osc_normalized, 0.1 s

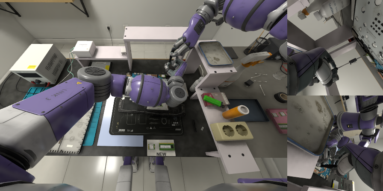R 542 -140 203, 16 55 -82, -97 26 -2, 12, tips 13 32 124, 24 57 125, 7 61 125, -11 43 56. L 550 -135 138, 90 43 -11, -44 89 -9, 0, tips 17 -36 107, 19 -55 109, 6 -44 65, -10 -41 57. Base. Head 0 63. Camera 164 0 503, 45 0 -89, 0 -100 0

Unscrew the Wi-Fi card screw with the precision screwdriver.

[-0.003, 0.002, -0.003, 0.007, -0.002, -0.301, 0.54, 0.006, -0.004, 0.000, 0.000, 0.000, 0.000, 0.000, 0.000, 0.000, 0.000, -0.006, 0.012, 0.000, 0.000, 0.000, 0.000, 0.000, 0.000, 1.00, 0.000, 0.000, 0.000, 0.000, 0.000, 0.000, 0.000, 0.000, 0.000, 0.000, 0.000, 0.000, 0.000, 0.000, 0.000, 0.000, 0.000]
